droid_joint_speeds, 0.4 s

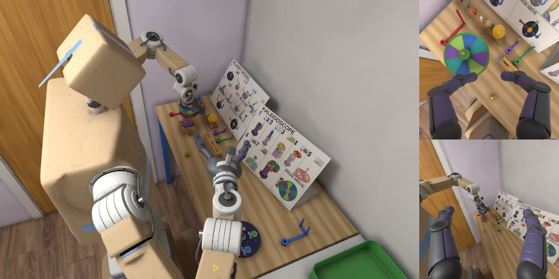R joints 27 62 -4 143 -39 11 -165, 327 -125 532, 33 94 -7, 92 -34 -21, 126, tips 0 -74 146, 0 74 147. L joints 96 46 -116 111 -80 -30 -64, 410 413 205, 30 36 -88, 75 -66 -1, 39, tips 0 28 130, 0 -27 130. Torso joints 616. Base. Camera 85 -648 1098, 26 67 -70, 94 -34 2

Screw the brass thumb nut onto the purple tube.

[-0.05, 0.00, 0.01, 0.01, 0.01, -0.01, -0.03, 0.00, 0.000, 0.000, 0.000, 0.000, 0.000, 0.000, -0.18, -0.48, -0.17, -0.65, 0.32, 0.86, 1.52, 0.69, 0.000, 0.000, 0.000, 0.000, 0.000, 0.000, 0.008, 0.000, 0.000, 0.000]
